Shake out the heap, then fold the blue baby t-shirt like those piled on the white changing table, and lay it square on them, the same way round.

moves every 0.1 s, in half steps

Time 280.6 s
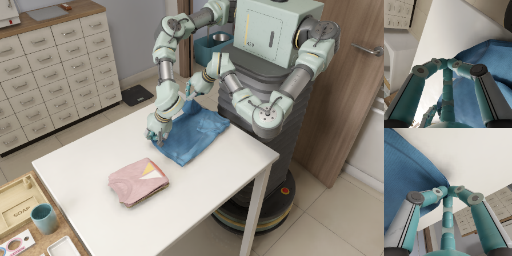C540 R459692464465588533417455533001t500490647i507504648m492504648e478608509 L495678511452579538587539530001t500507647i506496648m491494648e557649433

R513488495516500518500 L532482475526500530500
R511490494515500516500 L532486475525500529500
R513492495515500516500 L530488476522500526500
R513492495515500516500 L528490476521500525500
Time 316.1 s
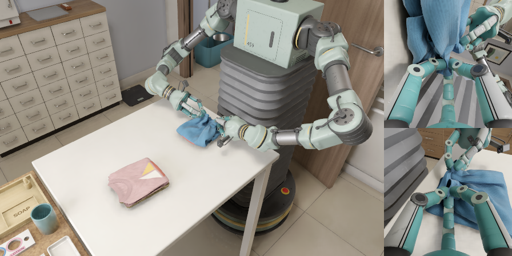C540 R507691496583534455444543429002t500494648i508506647m492506647e475673592 L523691482448534578428433481002t500508647i507493646m492496648e605632406

R503504503510488515500 L503504503487512488500
R503504503510488515500 L503504503485512486500
R500504506512488517500 L506504503485512486500
R497504509512488517500 L508504500484512488500
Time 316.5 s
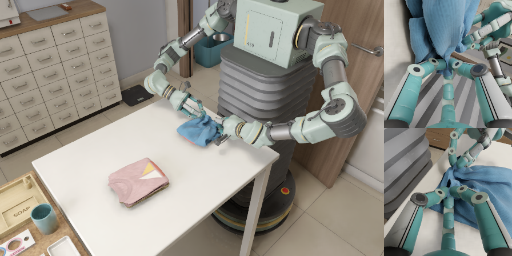C540 R507692497582543463445543428002t500494648i508506647m492506647e471669588 L524692482456544579422438491002t500508647i507493646m492496648e597624406

R496502510509488517500 L511504497484512488500
R493502513508490515500 L513504495485512489500
R492504514508490515500 L514502494487510491500
R491502516506490514500 L515502492486510492500
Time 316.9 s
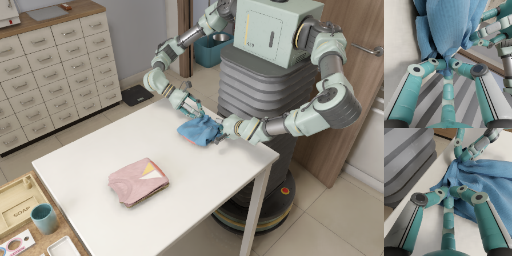C540 R505694499580552470446542427002t500494648i508506647m492506647e468666586 L526694481464552577419442501002t500508647i507493646m492496648e591616406

R489504517505492515500 L517502491486508495500
R491500513503494511500 L514502494489508495500
R493500510502496507500
L506498500
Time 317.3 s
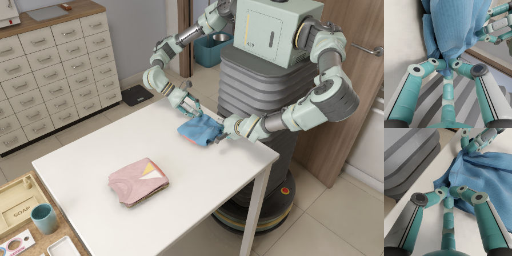C540 R504694501578557474446540426002t500494648i508506647m492506647e466663586 L528694480468558575417444508002t500508647i507493646m492496648e588610407

hold
hold
hold
hold
hold
hold
L503498500
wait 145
L503498500
R504498501 L503498497
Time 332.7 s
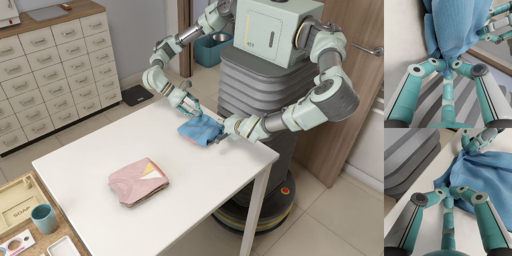C540 R504694501578557474446540426002t500494648i508506647m492506647e466663586 L528694479468558575417444508002t500508647i507493646m492496648e588610407

L504498496
L504498493
L504498493
L504498493
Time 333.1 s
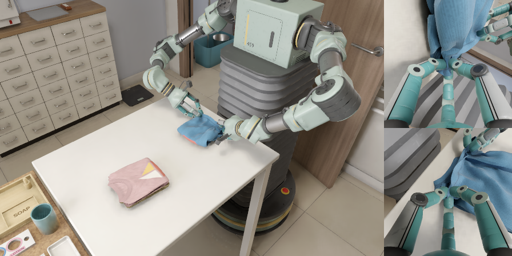C540 R504694501578557474446540426002t500494648i508506647m492506647e466663586 L529694478468558575417444508002t500508647i507493646m492496648e588610406

hold
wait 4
R501496501t500513493i486491491m515490490 L501496501t500477485i474518478m531517474
R501494501t500504496i494495495m507495495 L501494501t500489492i486511489m517510486
Rt500494498i502500498m498500498 L501492501t500503498i501502498m501500496
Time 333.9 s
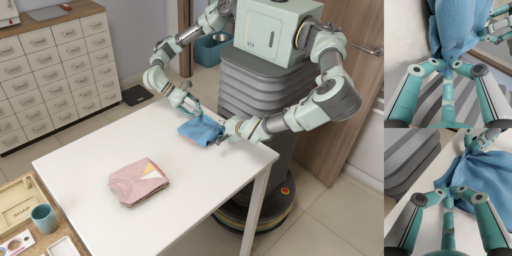C540 R504694501578557474446540426002t500494648i508506647m492506647e466663586 L529694478468558575417444508002t500508647i507493646m492496648e589610406

R501492501t500491499i505502500m494502499e504504496 Lt500508500i507499500m494496499
Rt500491500i505503501m494503500 Lt500508501i507498501m494495500
Lt500507501i507498502m494495501
R504498501t500498500i502501500 Lt500502500i502499501m498498500
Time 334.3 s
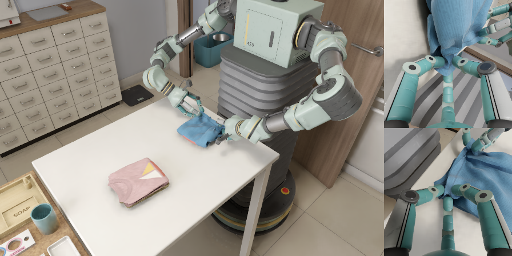C540 R504694501578557474446540426016t500483647i513508647m486508646e466663586 L529694478468558575417444508016t500517647i514492646m486492647e589609406

Rt500501500m499500500 Lt500499500
Rt500501500m501500500 L501496501i498501499m501501499
Rm501500500 Lt500496498i494503497m505503497
Lt500494497i492505496m508505496
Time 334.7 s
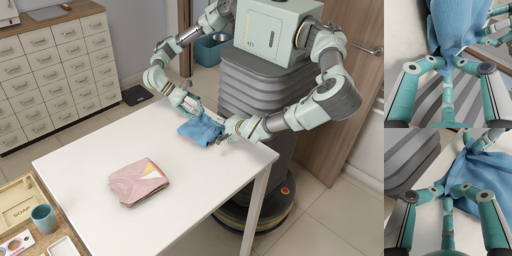C540 R504694501578557474446540426016t500484647i514508646m486508646e466663586 L529694478468558575417444508011t500515646i511494645m488493645e589609406

Lt500496498i494503497m506504498
Lm503502499
Li498501499m501501500
Lt500500501i499500500m501500500
Lt500501501i500499501m499499501
R499498501 L503498500i501499501m499499501
R496498504 L506498497
R492496506 L508498494m499499501
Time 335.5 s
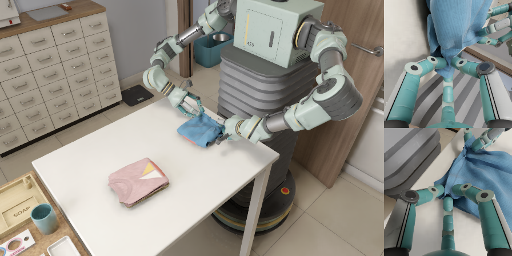C540 R504694501578557474446540426016t500484647i514508646m487508646e466663586 L529694477468558575417444508009t500514646i510494645m490494645e589609406

R489496509 L511496491
R485494510 L514496488t500501501i501499501
R483494512 L514494485
R479492513 L516494482m499500500
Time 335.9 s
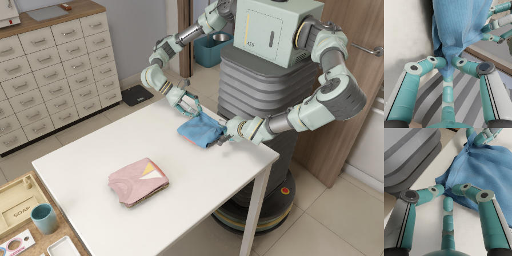C540 R502693502578557474446540426016t500484647i514508646m486508646e465662587 L531693475468558575417444508011t500515646i511494646m489493646e591609406

R479492513 L518492481
R476490514 L519490480e530498495
R478488515 L516488480e532502495
R476488514 L516486480
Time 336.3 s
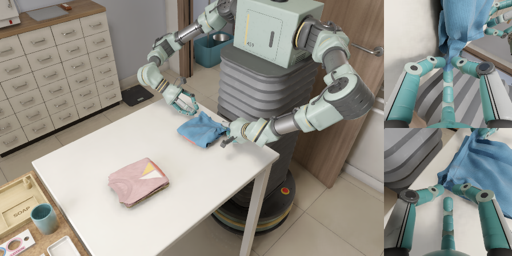C540 R498692505578557474446540426016t500484647i514508646m486508646e464660589 L533692472468558575417444508011t500515647i511493646m488493646e596608405

R479486513 L515486481
R481486512 L514486483t500501500i503499500m498499501
R485486510 L512486487e521500498
R486486509 L510488490e518502498
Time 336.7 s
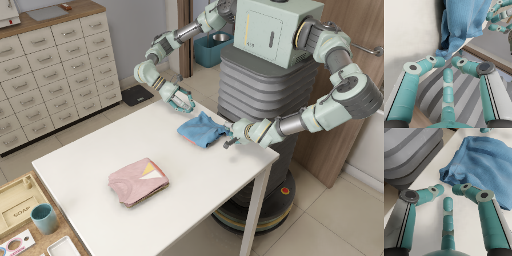C540 R494690507578557474446540426016t500484647i514508646m486508646e463658591 L535690469468558575417444508014t500515647i513493646m487493647e600607404

R490488507 L508488491m499499500e521506498
R493490504 L505490494
hold
hold
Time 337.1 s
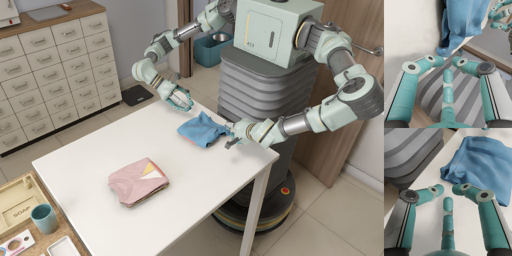C540 R493689507578557474446540426016t500484647i514508646m486508646e462657591 L536689467468558575417444508015t500516647i514492646m486492647e603607404

hold
hold
B496500500
B483500500
B467500500
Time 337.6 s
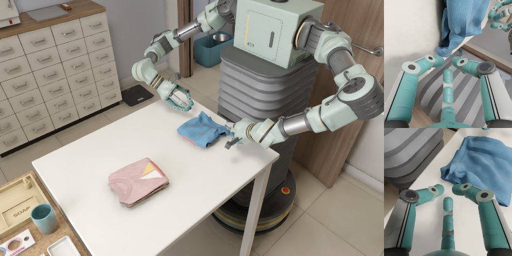C540 R493689508578557475446541426016t500484647i514508646m487508646e464657593 L537689468469558575417445508016t500516647i514492646m486492647e605607405

B454500499
B451500499
B458500499
B473500500
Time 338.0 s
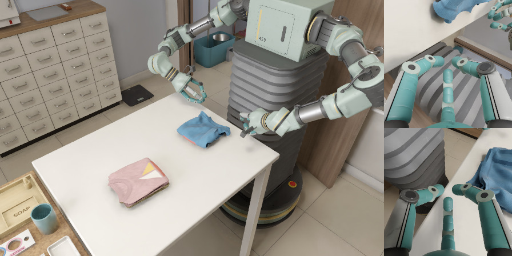C540 R507688521577558474446540426016t500484647i514508646m487508646e478657605 L551688480468558575418444508016t500516647i514492646m486492647e619607417

hold
hold
hold
hold
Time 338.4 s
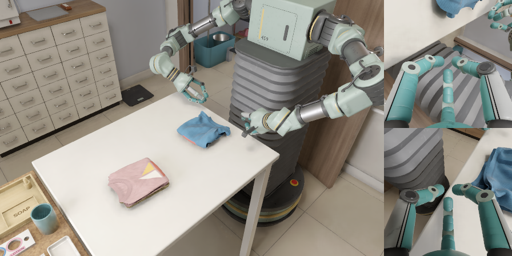C540 R509690522578557474446541426016t500484647i514508646m487508646e480657606 L552689481469558575417445508016t500516647i514492646m486492647e620607419

hold
hold
hold
hold
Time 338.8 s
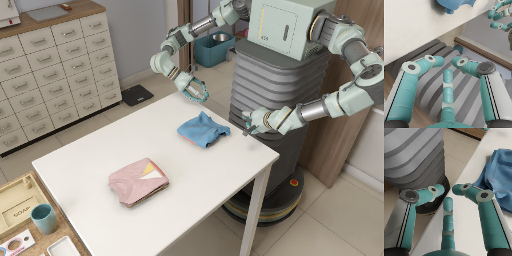C540 R510689523578558474446540426016t500484647i514508646m487508646e480657607 L553688483468558575418444508016t500516647i514492646m486492647e620607419

hold
hold
hold
hold
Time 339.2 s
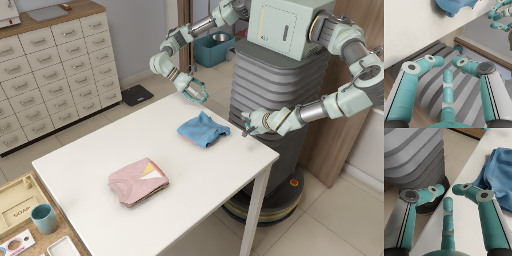C540 R509689522578557474446540426016t500484647i514508646m487508646e480657606 L553689482469558575417444508016t500516647i514492646m486492647e620607419

R503494497503508503500t500496500i503501500m497502500 L501498501
R498490490506516503500t500488500i510506500m489506500 L497498500
R495488485509522505500t500487500i511506500m488507500 L496500499e497512500
R495486485509524505500i509505500 L496498499e503518500
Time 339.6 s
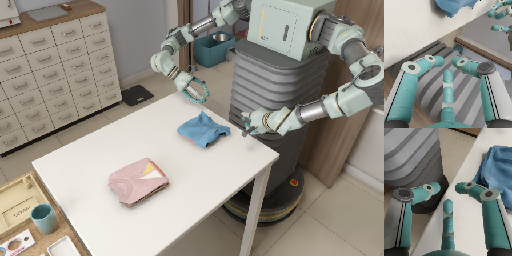C540 R509688521575559471441541431034t500474647i521512646m479513646e480657607 L552689482468558575417444508016t500516647i514492646m486492647e620607419

R497486483510524507500 L496500499e503518500
R498486485512524505500m498501500 Le503514500
R497486483512524505500 L496498499
R497486483512526505500 L496498499e501514501
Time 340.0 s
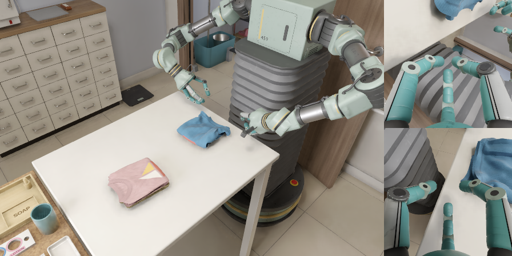C540 R508687518570563465432543441043t500470647i526515646m474515646e480657608 L552689482468558575417444508016t500516647i514492646m486492647e621610419

R496486480512526505500 L496498499e503516500
R496486480512528505500 L496500499e503516500
R496486480513528507500 L496500499e500514500
R496484480513530507500 L496500499e500512500
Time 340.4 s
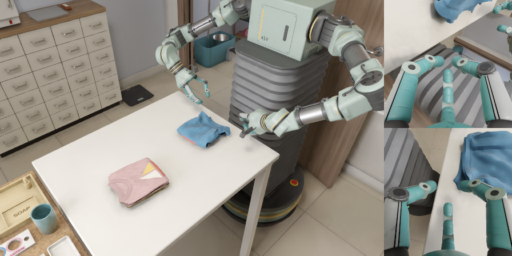C540 R507685515561568459421545457044t500470647i526515646m474515646e480657607 L550689481469558575417444508016t500516647i514492646m486492647e621612419

R498486479514530505500 L496498499e500512500
R499488480514530505500 L496500499e497508500
R498490479516532504500
R498488479517532505500 L496500502
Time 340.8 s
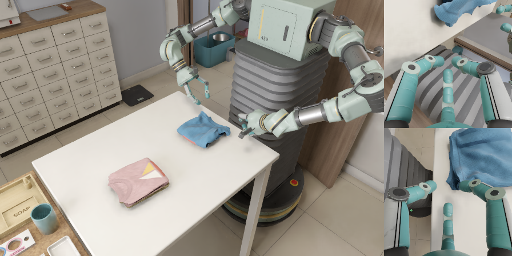C540 R506683511551573456414545475044t500470647i526515646m474515646e479657605 L549690481468558575417444508016t500516647i514492646m486492647e621613419

R498490479517534505500 L496500502
R499492477517534505500 L494500500
R499494477519534504500
R499496477519534504500 L497498500
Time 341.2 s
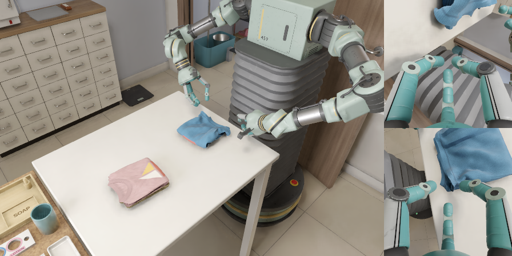C540 R505682507541579455411545497044t500470647i526515646m474515646e478656601 L548690481468558575417444508016t500516647i514492646m486492647e621613419

R499496477520534502500 L496500502
R499496477518536501500 L496500502
R499496477518536501500 L496500502
R499498477518538501500 L496498502
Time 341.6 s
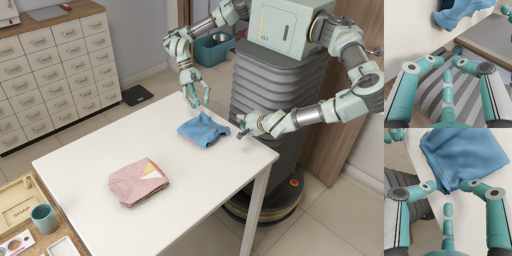C540 R504682503532584456412543520044t500470647i526515646m474515646e477655595 L548690481468558575417444508016t500516647i514492646m486492647e620614419

R499496477518538501500 L496498502
R499496477518538501500e501498449 L496500502
R499496477518538501500 L496500502
R499498477520536499500 L496500502
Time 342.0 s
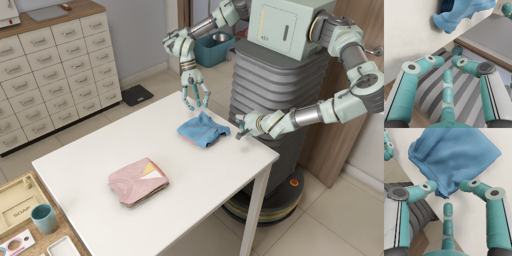C540 R503682499523589460419540543044t500470647i526515646m474515646e477655587 L547691481468558575417444508016t500516647i514492646m486492647e619614419

R499498477520536499500 L496500502
R501498479520536499500 L496500502
R501498479517536499500 L496500502
R501500482517536499500e496474455 L497498503
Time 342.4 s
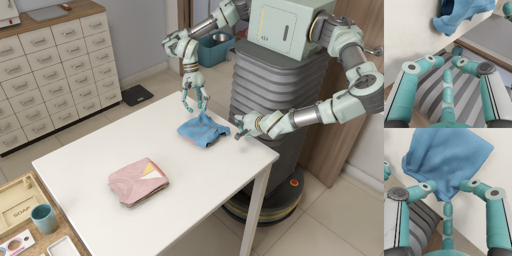C540 R503682496516592465429535561044t500470647i526515646m474515646e477653579 L546691481468558575417444508016t500516647i514492646m486492647e618614419

R499500480515536498500e493466458 L496498504
R499500483515536498500e492462459
R499498483515534498500e497470459 L496500504
R499500483515532498500e499472458 L497500503
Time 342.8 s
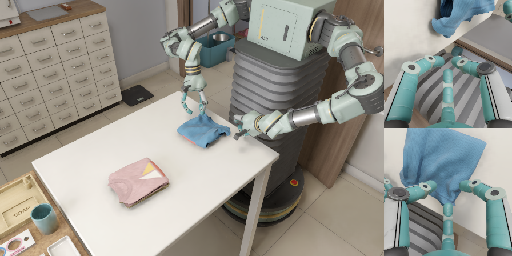C540 R502683492510595472446529579044t500470647i526515646m474515646e475647572 L545691481468558575417444508016t500516647i514492646m486492647e617614419

R501500484515532498500e499472460 L497500503
R501502484513530498500e501474460 L497498503
R501500484513530498500e502474463 L497498503
R501500484513528498500e502474466 L497498503
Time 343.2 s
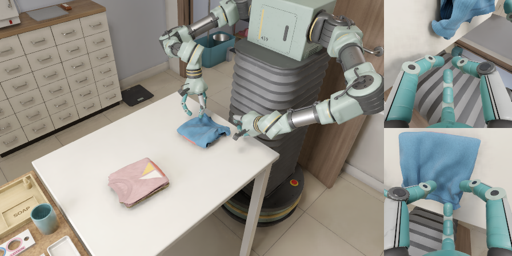C540 R502684489508597478459523588044t500470647i526515646m474515646e475643566 L545692481468558575417444508016t500516647i514492646m486492647e617615419

R501500487511528497500 L499500504
R501500487511528497500 L499500504
R501502490511526497500e507486469 L499498504
R502502489511526497500e505480472 L499498504
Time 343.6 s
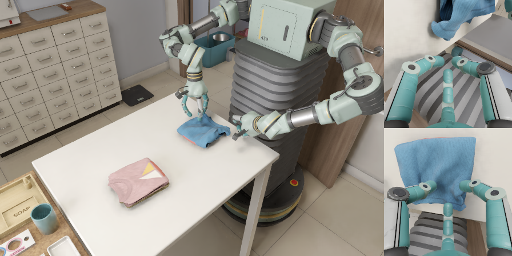C540 R502684487507598483475518595044t500470647i526515646m474515646e476640561 L544692481468558575417444508016t500516647i514492646m486492647e616615419

R501502490511524497500 L499498504
R501502490511524497500 L499498504
R501502490511524497500 L499498504
R501502490510524498500 L499498504
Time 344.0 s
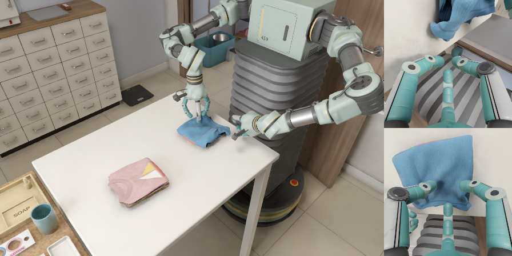C540 R502685485507599489489512599044t500470647i526515646m474515646e477637557 L544692481468558575417444508016t500516647i514492646m486492647e616615419

L499498504
hold
hold
hold
hold
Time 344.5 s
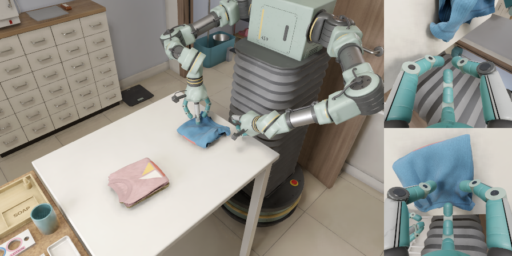C540 R502685484506599492498508600044t500470647i526515646m474515646e477637555 L544692482468558575417444508016t500516647i514492646m486492647e616615420

hold
L500498503
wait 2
R501498501500504500500
R500498500501508499500
R501498499503512500500 L500498503
R500500497504514501500 L499498504
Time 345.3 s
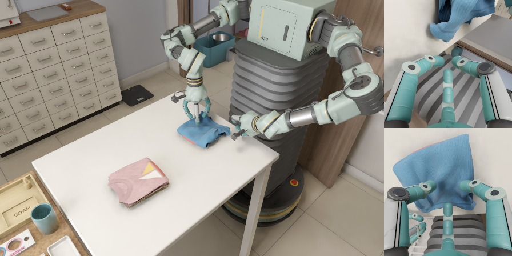C540 R502686483506600493502507600044t500470647i526515646m474515646e478637554 L543692482468558575417444508016t500516647i514492646m486492647e615615420

R500500497503518503500e502490489
R500502497503520503500 L497498506
R500504497503520503500 L497500506
R501506496506520503500 L496500507
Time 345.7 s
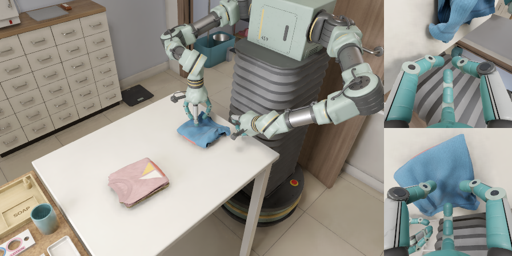C540 R502686482504600494513505599044t500470647i526515646m474515646e478636553 L543692482468558575417444508016t500516647i514492646m486492647e615616420

R500510494506520503500e508496483 L493500507
R500512494506520503500e508494483 L492500509
R498516496504520504500e507494484 L490502510
R500516497504518504500e507496487 L490502510
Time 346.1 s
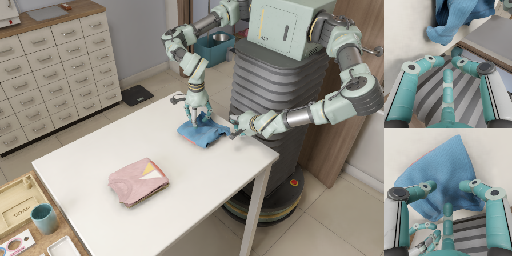C540 R501688481503600497523502597044t500470647i526515646m474515646e479635550 L542693483468558575417444508016t500516647i514492646m486492647e613616420

R499520499503514503500 L490502510
R499520499503510503500 L490500510
R499526499501508501500 L490500510
R500530500501506501500e508510491 L489500512
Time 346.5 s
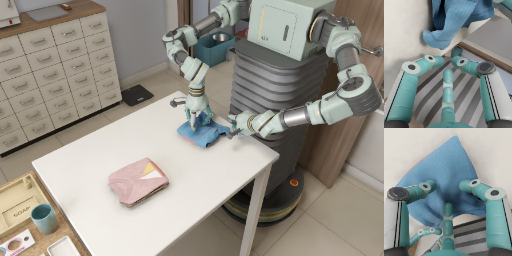C540 R501692481501600499529501596044t500470647i526515646m474515646e480636549 L540693484468558575417444508016t500516647i514492646m486492647e612617420

R500532500501506501500e507508493 L489500512
R500526500e505502491 L490498510
R500516500 L493498507
R501508501
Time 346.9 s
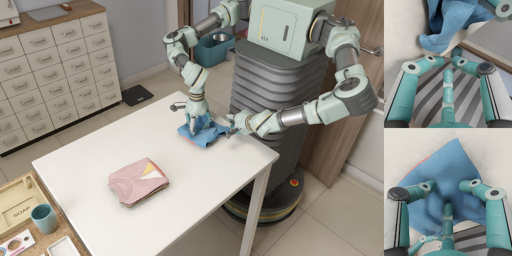C540 R501697480500600500532500595043t500470647i526515646m474515646e481637548 L538694486468558575417444508016t500516647i514492646m486492647e610617421

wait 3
Ri501501501
R500498503
Rt500499500m499500501
L499498501
L497498500
R500500503 L494496497
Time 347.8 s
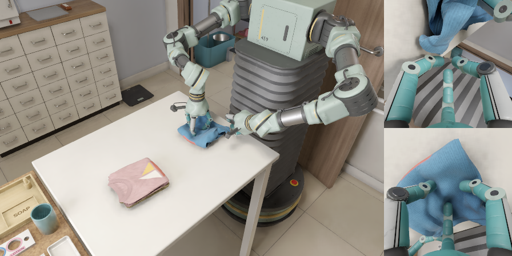C540 R501697480500600500532500595044t500470647i526515647m474515647e481637548 L538694486468558575417444508016t500516647i514492646m486492647e609617421

L491496497
Rm499500500 L490496496
L487498496
R500502503 L487498496
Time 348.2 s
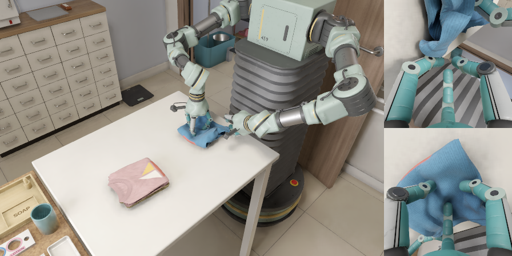C540 R501698480500600500532500595044t500470647i526515647m474515647e481637548 L537694485468558575417444508016t500516647i514492646m486492647e608617421

L486498495
L486498492
L486498492
L488498495
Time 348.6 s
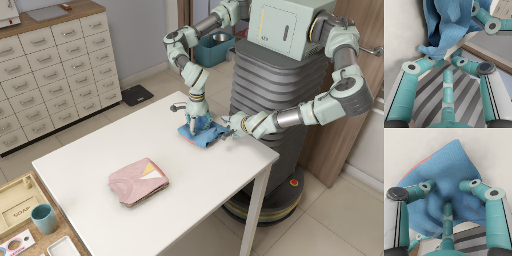C540 R501698480500600500532500595044t500470647i526515647m474515647e481637548 L534694483468558575417444508016t500516647i514492646m486492647e607618421

R500502503 L490498496
Rm498500500 L491498497
Ri502501500 L493496499
hold
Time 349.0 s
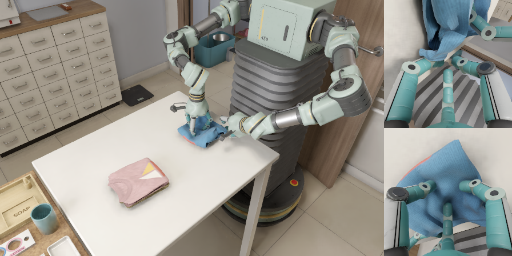C540 R501698480500600500532500595044t500470647i525515646m474515646e481637548 L532694482468558575417444508016t500516647i514492646m486492647e606618422

hold
Ri502501501
Rt500501500m499501501
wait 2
R502502504 L506498505
R503502506t500499500 L512498511
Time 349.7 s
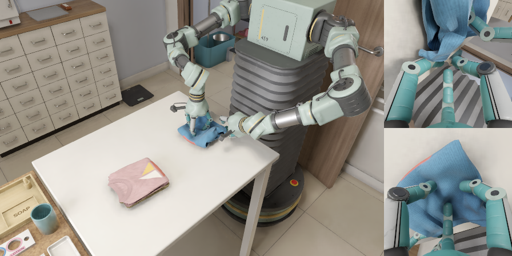C540 R501698480500600500532500595043t500471646i526515646m474515647e481637548 L532694482468558575417444508016t500516647i514492646m486492647e606618422

R504502507 L516496515
R506502508 L518496516
R507502510 L516494515
R507502510 L517494514
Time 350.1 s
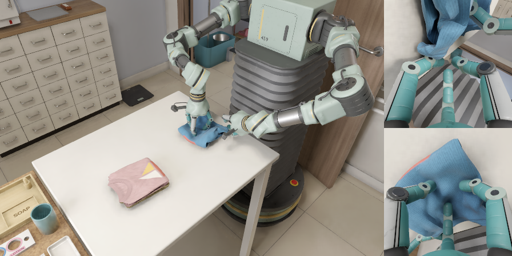C540 R502698481500600500532500595044t500470646i526514646m474515647e481637548 L535693485468558575417444508016t500516647i514492646m486492647e607618421

R509500511i501502502 L516494512
R509500511 L515494511501498499500
R510502512t500500501 L515492511503496497500
R510502512i501503501 L516490509503494497500
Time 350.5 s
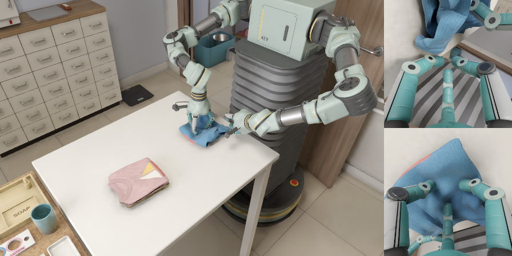C540 R503698482500600500532501595044t500470647i526514647m474515647e481638549 L538693486468557575417445506016t500516647i514492646m486492647e609617421

R510502512 L516490509504492496500
R512502514 L517488508505490494500
R512502514i501504500 L517488508507486493500
R513502515500502500500t500501499 L517486508508484491500
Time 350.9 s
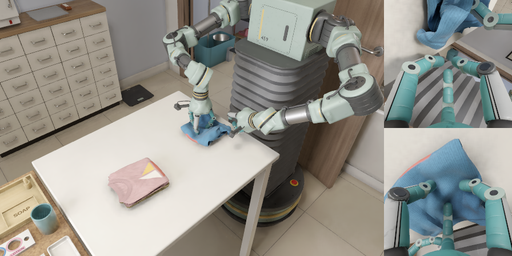C540 R504698483500600500532500595044t500470647i526514647m474515647e480638549 L540691487465556575415448500016t500516647i514492646m486492647e612616420

R513502515 L516486507510482490500
R515502516i500503500 L516484507510480490500
R515502516 L516484507511480491500
R516500518501502499500m499501500 L514484508510478493500
